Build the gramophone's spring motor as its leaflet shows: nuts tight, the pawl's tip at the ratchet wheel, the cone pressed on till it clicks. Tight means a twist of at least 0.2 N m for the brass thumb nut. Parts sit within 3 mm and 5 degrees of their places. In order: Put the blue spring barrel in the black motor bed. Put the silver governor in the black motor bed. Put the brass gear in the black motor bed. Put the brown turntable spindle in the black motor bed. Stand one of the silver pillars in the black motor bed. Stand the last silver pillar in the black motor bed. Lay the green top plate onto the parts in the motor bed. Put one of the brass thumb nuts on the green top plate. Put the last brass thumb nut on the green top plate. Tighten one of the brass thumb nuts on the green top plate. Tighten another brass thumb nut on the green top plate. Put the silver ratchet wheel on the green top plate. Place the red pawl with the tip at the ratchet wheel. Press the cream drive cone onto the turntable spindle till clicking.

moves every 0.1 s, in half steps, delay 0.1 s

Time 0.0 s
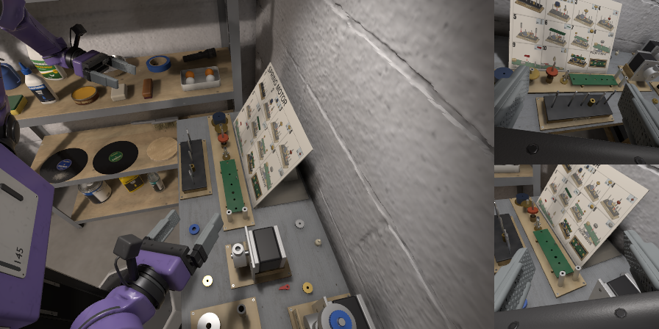C553 R473610302534528590591465476094e426593173 L404605416594528480485483403094e376535369

hold
R500506504498502503500
R497516512492506509500
R493528522485510517500
R490540531479514522492
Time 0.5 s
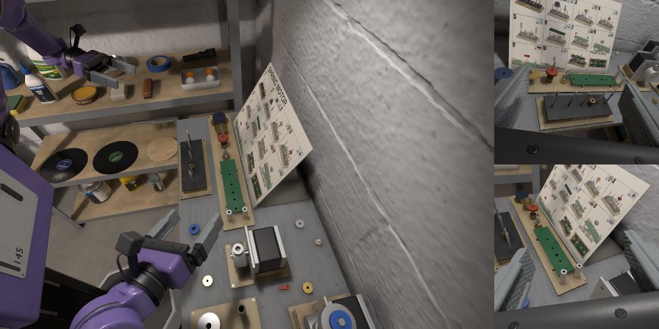C553 R473611303535531588591468475094e427591174 L404605416594528480485483403094e376535369

R485546535476518527500
R479552537473520528484
R477552537472520530500
R478554536472520530484
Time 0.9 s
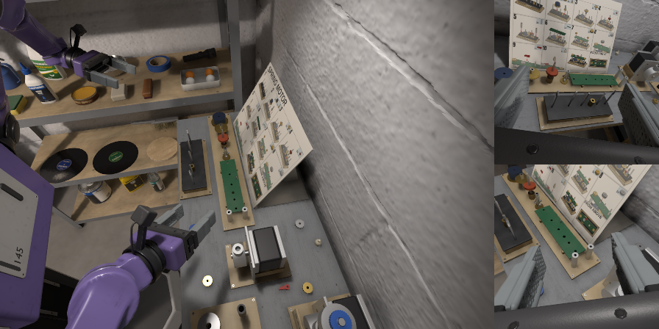C553 R470619309538549579593478470070e435578183 L404605416594528481485483403094e376535368

R478554536472522530500
R478554536472522530485
R478552536472520530500
R479554534474520531497
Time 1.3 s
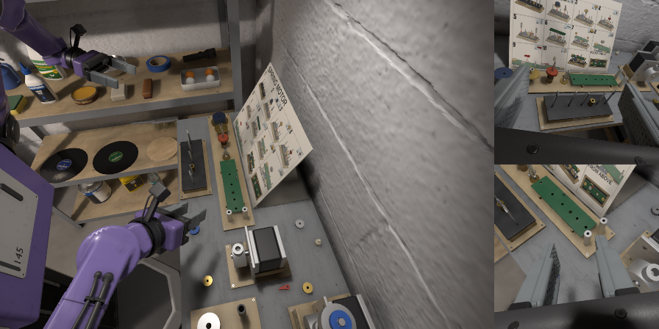C553 R466629315536568564591489460039e443566198 L404605416594528481485483403094e376535368

R478552531475518529500
R481548526477518526500
R485540521479514522500
R489534514484512518500
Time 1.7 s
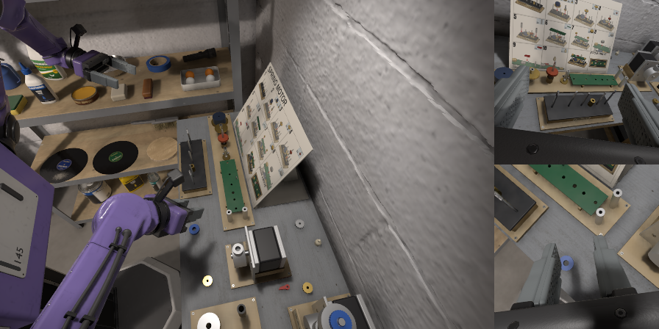C553 R463637320530582549587497451036e448560214 L404605416594528481485483403094e376535368

R492524509490508513500
hold
hold
hold
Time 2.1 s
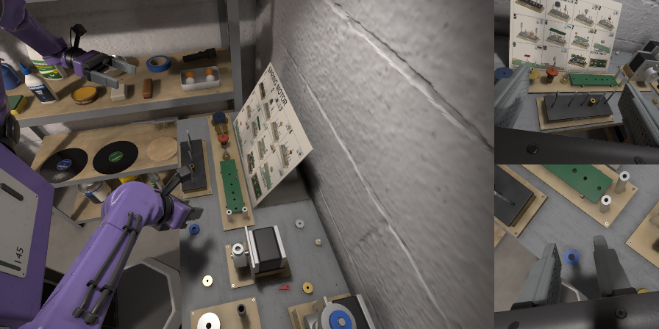C553 R462641322526586543585500448036e450559222 L404605416594528480485483403094e376535368

hold
L502502501
L511510502497498498500
L527524505493498496500e489500521
L550540507489496495500e480502535
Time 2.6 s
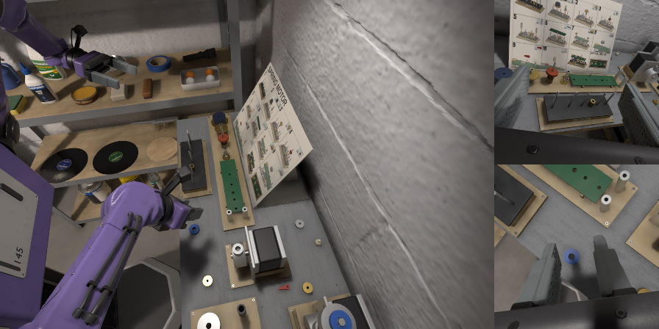C553 R462641322526586543585500448036e450559222 L405606416594528481485482403094e376535369

L571556507487494494500e471504550
L591568498484494495500e466508559
L609572483483494494500e460512567
L626568465483496497500e455516571
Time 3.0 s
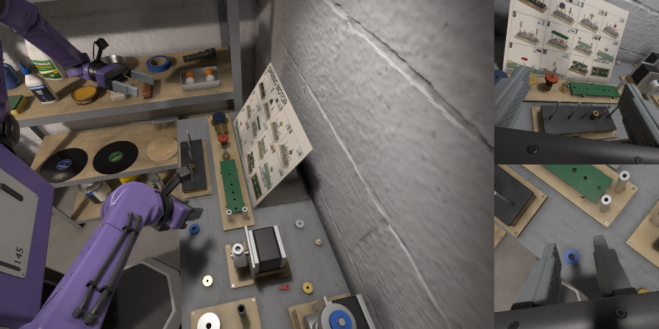C553 R462641322526586543585500448036e450559222 L418616417596522481487475404094e372536377

L634554447485498498500e451520571
L635534431489502498500e449522567
L627512421494504499500e449526563
L614492420498506496500e452526555
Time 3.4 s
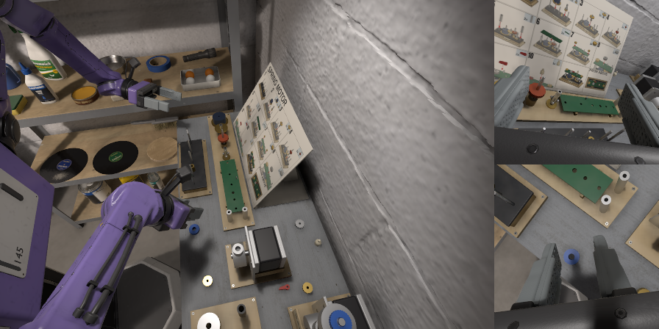C553 R462641322526586543585500448036e450559222 L440625408596518479486467407094e364539389

L597476428499508497500e457526546
L574468438502508497500e465522537
L552470455e472514525
L529478473e483508515
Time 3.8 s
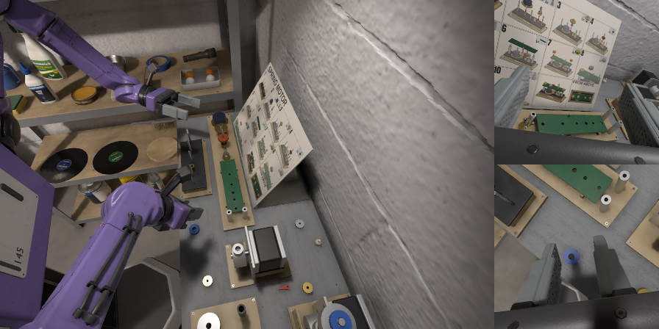C553 R462641322526586543585500448036e450559222 L456621397596516475482467407094e357544398

L513490487
hold
hold
L500500500
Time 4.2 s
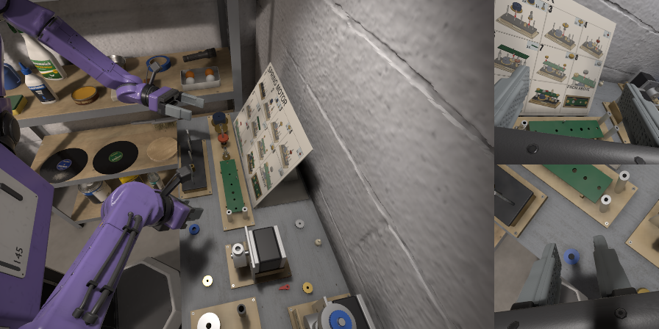C553 R462641322526586543585500448036e450559222 L459619394596516475481468407094e355545400

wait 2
L501502498
L508508491499502502500e502510508
L515520479498502503500e503524521
L525530468497502505500e504540535
R500500500 L533538459494504506500e505554548
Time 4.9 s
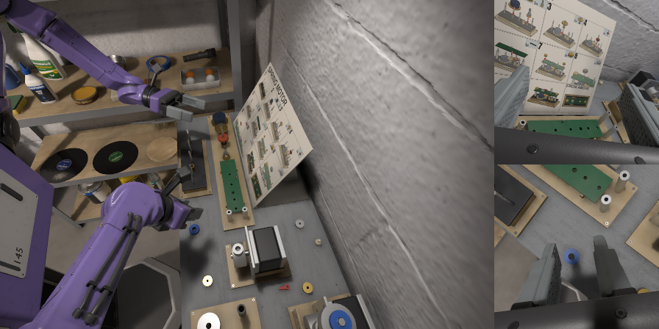C553 R462641322526586543585500448036e450559222 L460621393595517474481467408094e356546401

L537542452492504509500e503570556
L540540452492504509500e496586563
L538534458494502510500e486598564
L531524472494500510500e474608561
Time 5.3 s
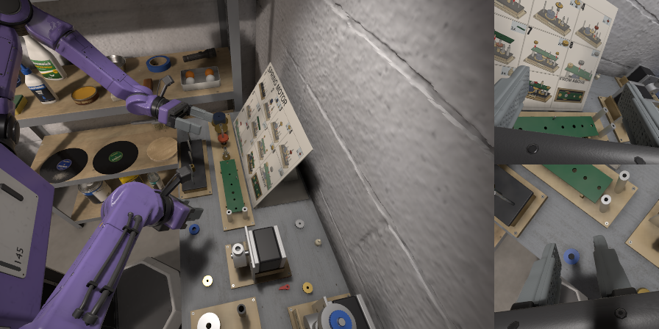C553 R462641322526586543585500448036e450559222 L467628385594520472481462409094e356557410

L524512496494500510500e458614556
L514502523496498510500e441618548
L502496553499496509500e430612536
L485492580502494508500e419608525
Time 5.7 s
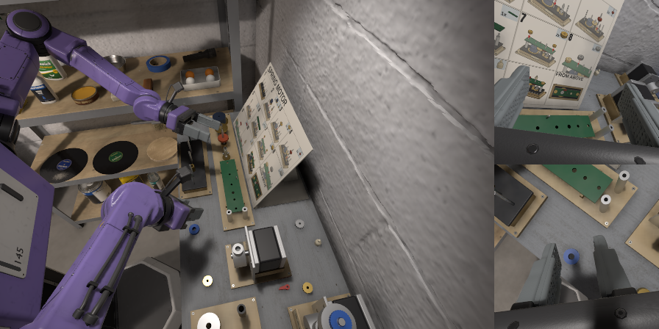C553 R462641322526586543585500448036e450559222 L472631383593524471483458411094e351576420

L469490603505492508500
L453490617506492509500
L442490619507492507500
L436492613507494507500
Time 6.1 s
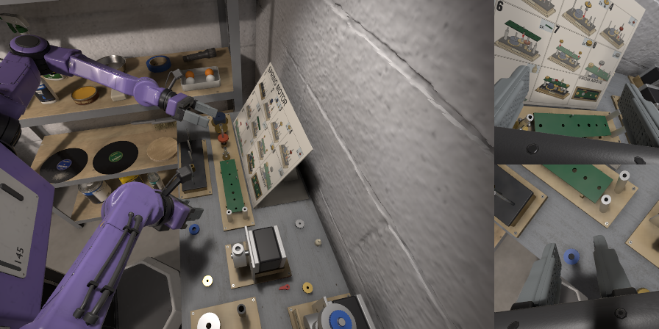C553 R462641322526586543585500448036e450559222 L468630398592530476489460409094e336592423

L436492599508494505500
L442494582508496505500
L456496560507496504500e458516488
Re499496502 L473496535505498503500e476502492
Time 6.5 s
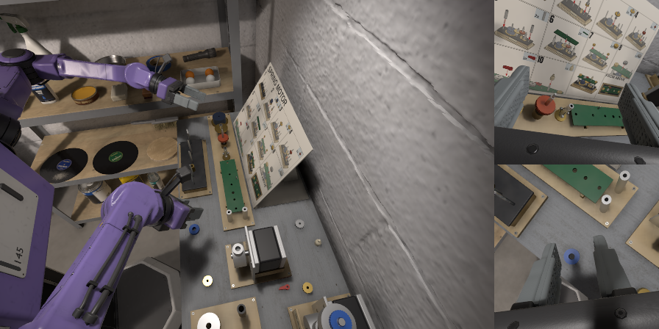C553 R462641322526586543585500448036e450559222 L457628416592534480494464407094e323599420

L488498516
hold
hold
hold
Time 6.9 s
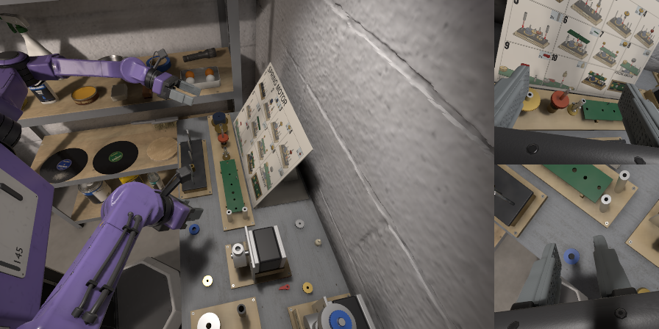C553 R462641322526586543585500448036e450559222 L453628421592536482495466406094e320600419

hold
B502500503
B513500514
B527501531
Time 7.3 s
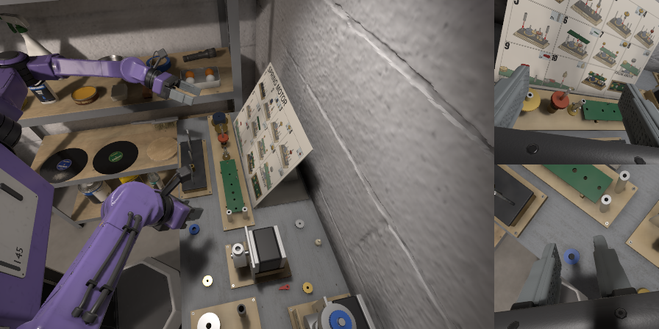C553 R462641322526586543585500448036e450559222 L453628421592536482495466406094e320600419

R506504506 L506506506 B538501543
B539502543
B529501532
B513500514
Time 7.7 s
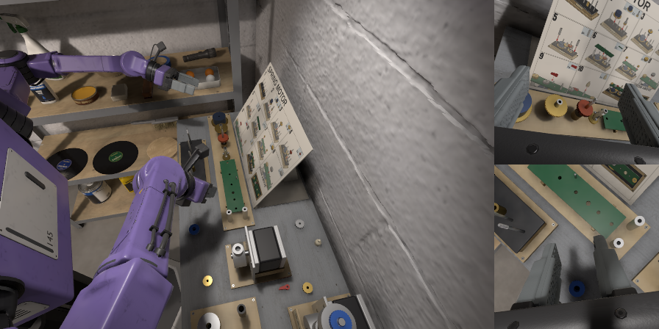C553 R471642341521586546591500457036e470559239 L451628438593536492506466406094e318600421

R489492488 L489488488
R489492485501500498500
hold
hold
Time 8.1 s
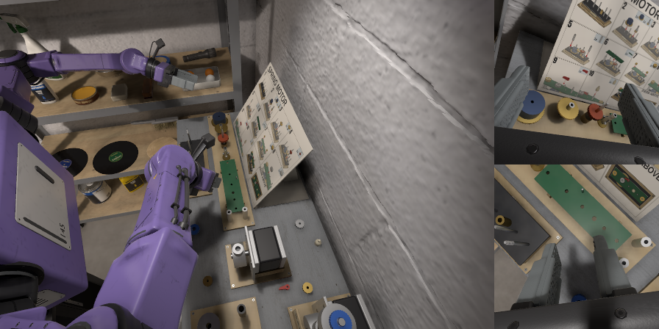C553 R471641344520586546592500460036e474559244 L449627441593535495508466406094e318600422

hold
hold
hold
hold
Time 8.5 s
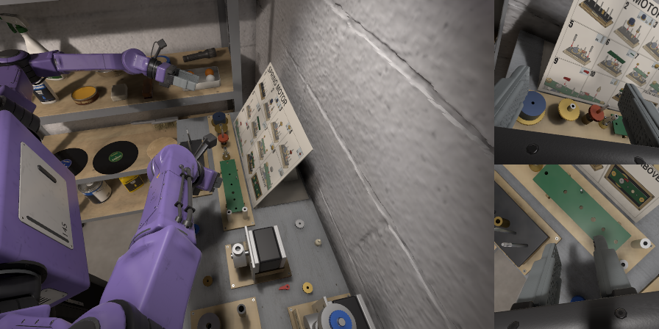C553 R472642345520587546592500460036e474559244 L450628442593536495508466406094e318600422

hold
hold
R502500501
hold
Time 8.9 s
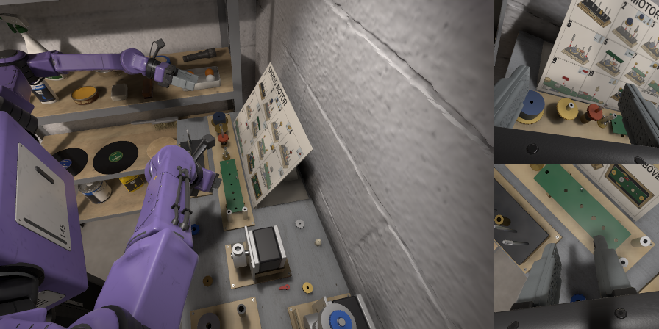C553 R472641344520587546592500460036e474559244 L450628441593536495508466406094e318600422

L501504498500496503500
L509514502498490509500
L516528506497482516500
L522540508496474523500
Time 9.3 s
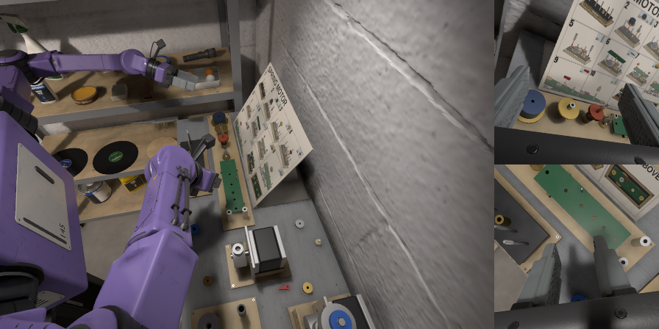C553 R471641344520587546592500460036e474559244 L450629441593537497510466407094e319600422

L524546509497470526500
L526546509498466527497
L525548511497464529500
L525550511497462529495
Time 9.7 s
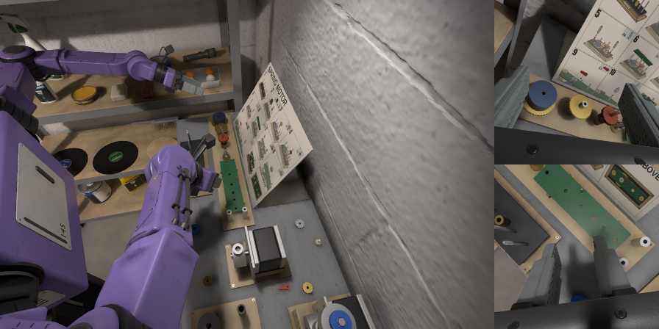C553 R472641344520587546592500460036e474559244 L454636443586550510530466411093e325598425

L524550512497462529500
L522550511497462529496
L522550511497462529500
L522550508497464529497
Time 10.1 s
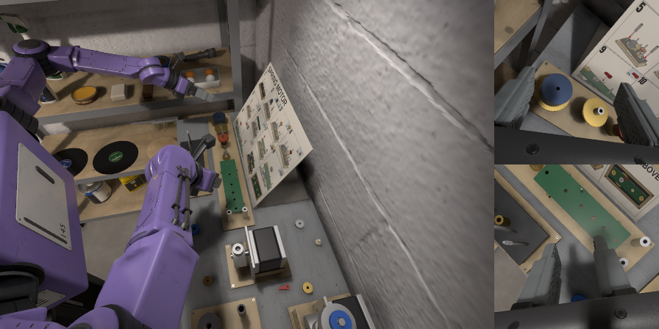C553 R472641344520587546592500460036e474559244 L458645444572564526553472420084e336595428

L520550507497464529500
L520550507496464530497
L519550505496464530500
L519550505496464530500
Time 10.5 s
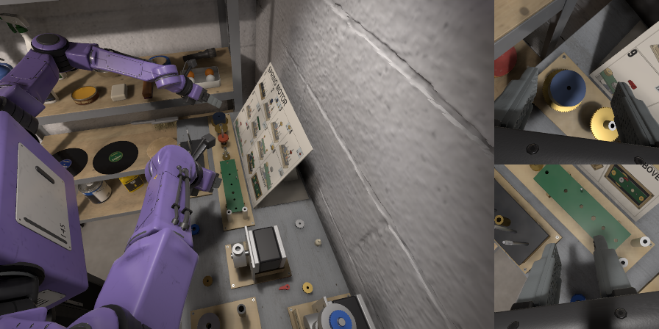C553 R472641344520587546592500460036e474559244 L462654446554576537573481435078e351592430

L516546503497466529500
L513542503497470526500
L509536502498474522500
L504530501499480517500
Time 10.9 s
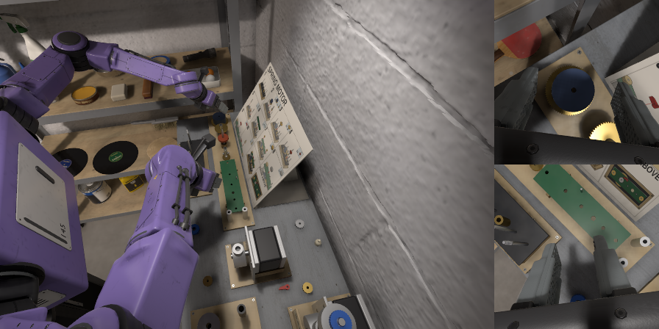C553 R472641344520587546592500460036e474559244 L465662447531584544587493451078e368591428

L503520500501486511500
L501510498501494506500
hold
hold
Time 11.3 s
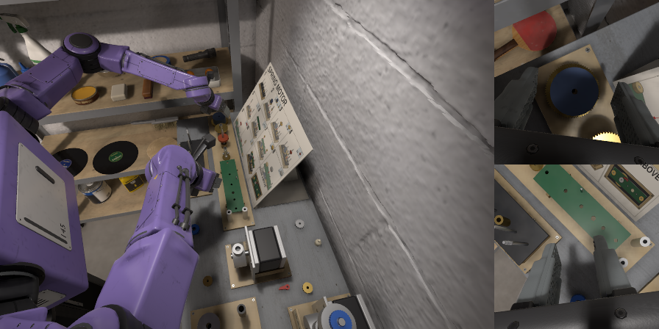C553 R472641344520587546592500460036e474559244 L466666447520586546592500460078e376591425

L500502500
L498520499
L498538499
L498548499
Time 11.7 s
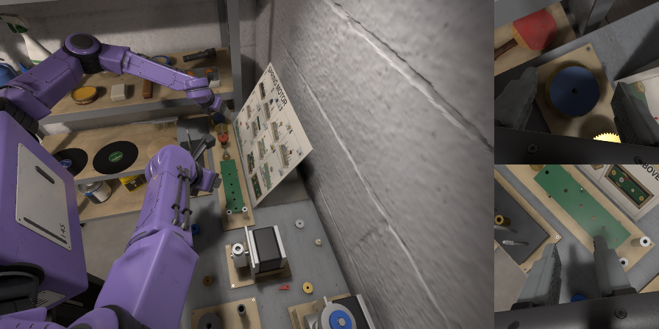C553 R472641344520587546592500460036e474559244 L466668447520586546592500460078e376591425

L498544499
L500528500500500500500
hold
hold
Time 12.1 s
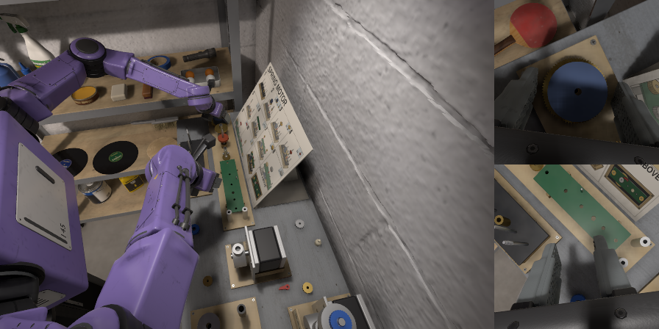C553 R472641344520587546592500460036e474559244 L466675447520587546592500460078e377594425

hold
L500500500500500500473
hold
hold
hold
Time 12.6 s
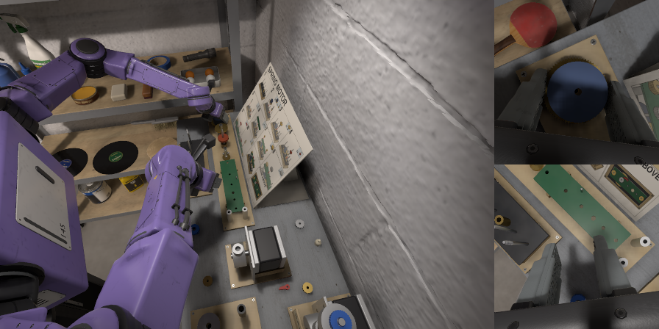C553 R472641344520587546592500460036e474559244 L466675447520587546592500460055e377595425

L498490499
L498472499
L496452492
R498500499 L491438474
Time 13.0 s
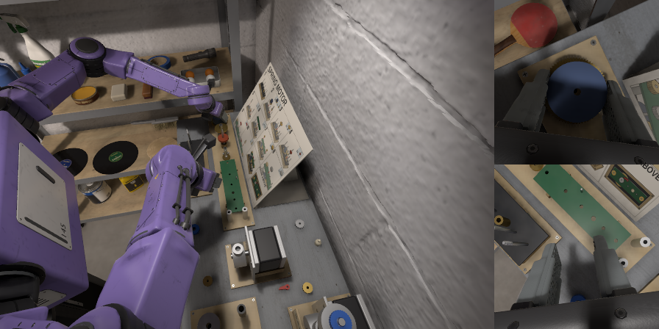C553 R472641345520587546592500460036e474559244 L466673447520587546592500460056e377594425

L480428449e474472507
L469420428e465466507
L462416408e468460504
L458418397
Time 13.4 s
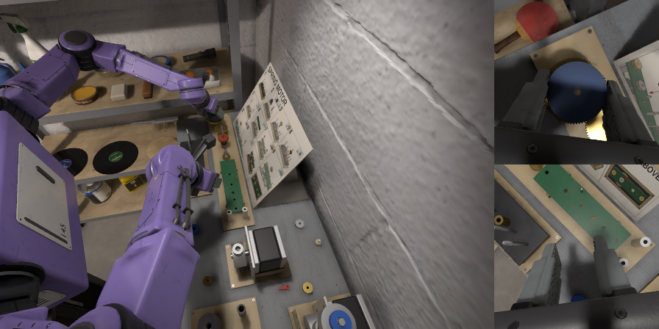C553 R472641344520587546592500460036e474559244 L462661438520587546592500460056e373589426

L454422389
L453426388
L451432384
L450442382
